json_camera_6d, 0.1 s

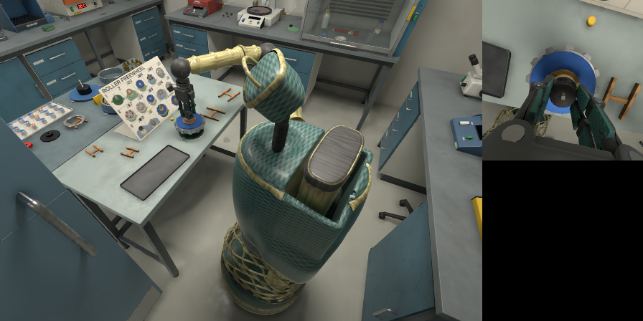R -274 -250 1185, -3 67 74, 48 -64 60, 40. Base. Camera 837, 2 -68 -74
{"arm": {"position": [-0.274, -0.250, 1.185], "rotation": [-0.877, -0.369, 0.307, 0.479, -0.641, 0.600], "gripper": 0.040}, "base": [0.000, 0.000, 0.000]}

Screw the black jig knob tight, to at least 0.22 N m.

{"arm": {"position": [-0.274, -0.251, 1.186], "rotation": [-0.578, -0.612, 0.540, 0.815, -0.411, 0.408], "gripper": 0.028}, "base": [0.000, 0.000, 0.000]}
